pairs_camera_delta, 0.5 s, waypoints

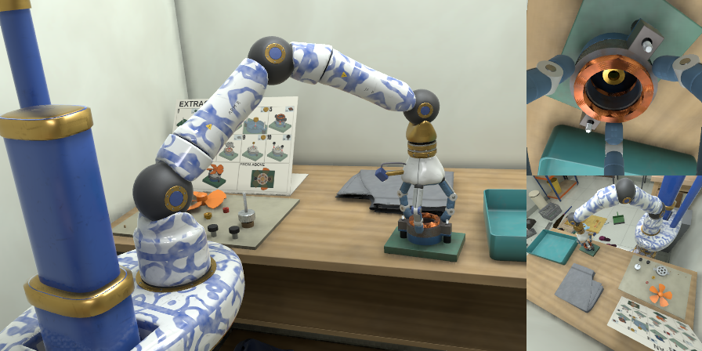R 355 96 1253, 11 95 31, 46 -32 83, 72, tips 0 -44 147, 37 22 146, -39 22 146. Base. Camera 595, -10 -94 -32

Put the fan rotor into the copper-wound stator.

position x=-39 y=-82 z=+3 rotation rx=+11.9 ry=-1.5 rz=+11.0 grip=-25 thumb thumb_x=+0 thumb_y=+10 thumb_z=+0 index index_x=-9 index_y=-5 index_z=+0 middle middle_x=+9 middle_y=-5 middle_z=+0 | base forward=+0 left=+0 turn_left=+0.0
